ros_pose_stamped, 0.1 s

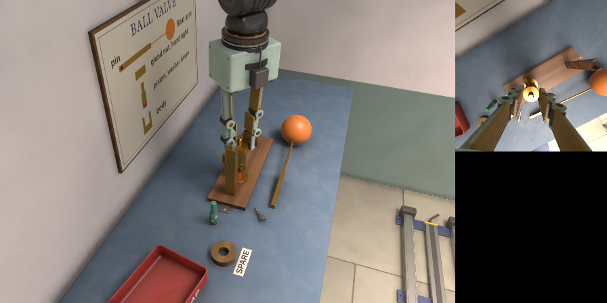R 781 -486 122, 0 0 -100, -61 -79 0, 38. Camera 596 175 645, 24 -74 -63, -95 -32 2
pose: {position: {x: 0.7814, y: -0.4864, z: 0.1220}, orientation: {x: -0.947, y: 0.322, z: 0.002, w: 0.001}}
gripper: {position: 0.0377}

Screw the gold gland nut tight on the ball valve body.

pose: {position: {x: 0.7815, y: -0.4864, z: 0.1220}, orientation: {x: -0.880, y: 0.474, z: 0.002, w: 0.001}}
gripper: {position: 0.0276}
